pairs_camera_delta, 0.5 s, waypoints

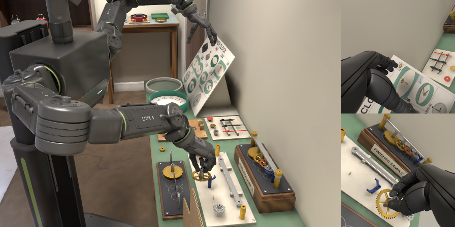R 87 156 938, 1 88 48, 99 -6 9, 5, tips 13 30 105, 20 46 105, 5 48 105, -8 34 53, -18 34 48. L 120 -282 1302, 0 88 48, -95 -15 28, 81, tips 13 10 103, 18 -89 104, 3 -90 105, -11 -90 102, -24 -88 86. Base. Camera 694, 0 -88 -48

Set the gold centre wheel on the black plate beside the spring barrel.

R: position x=-78 y=-17 z=+41 rotation rx=+0.0 ry=-0.1 rz=+0.2 grip=-2 thumb thumb_x=-1 thumb_y=+2 thumb_z=+0 index index_x=+0 index_y=+0 index_z=+0 middle middle_x=+0 middle_y=-1 middle_z=+0 ring ring_x=+0 ring_y=+0 ring_z=+1 little little_x=+0 little_y=-1 little_z=+1 | L: position x=+0 y=+0 z=+0 rotation rx=+0.0 ry=+0.0 rz=-0.1 | base forward=+0 left=+0 turn_left=+0.0
